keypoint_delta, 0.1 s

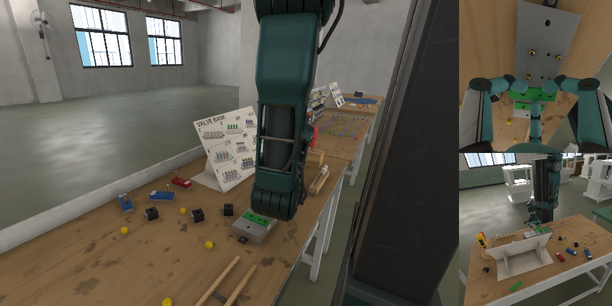R 145 423 676, -5 100 -6, 58 -2 -81, 33, tips 0 -23 135, 18 10 135, -27 15 138. Base. Camera 493, 0 38 93, 100 -1 0

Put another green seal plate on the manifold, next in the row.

R509512503518501492490500509t500501499i496497498m510494495 B500500500
